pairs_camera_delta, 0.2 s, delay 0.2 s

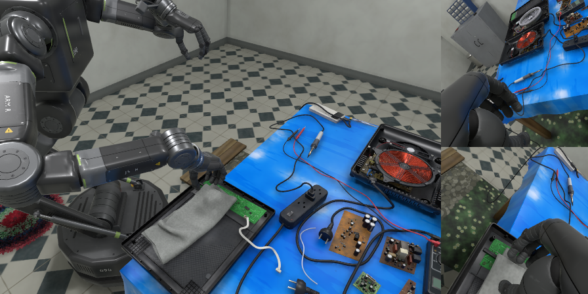R -49 103 831, -3 79 61, 63 -46 63, 32, tips 15 23 124, 21 70 125, 4 70 125, -12 70 121, -28 72 109. L -83 -294 905, 17 79 58, -96 -1 29, 28, tips 15 -25 124, 21 -68 125, 4 -68 125, -12 -69 122, -28 -71 109. Camera 667, 0 -78 -63

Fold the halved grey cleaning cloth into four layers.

R: position x=+9 y=-4 z=+10 rotation rx=+1.2 ry=+1.0 rz=-1.2 grip=+1 thumb thumb_x=+0 thumb_y=+0 thumb_z=+0 index index_x=+0 index_y=+1 index_z=+0 middle middle_x=+0 middle_y=+0 middle_z=+0 ring ring_x=+0 ring_y=+1 ring_z=+0 little little_x=+0 little_y=+0 little_z=+0 | L: position x=+0 y=+0 z=+0 rotation rx=+0.0 ry=+0.0 rz=+0.0 thumb thumb_x=+0 thumb_y=+0 thumb_z=+0 middle middle_x=+0 middle_y=-1 middle_z=+0 ring ring_x=+0 ring_y=+0 ring_z=+0 little little_x=+0 little_y=+0 little_z=+1
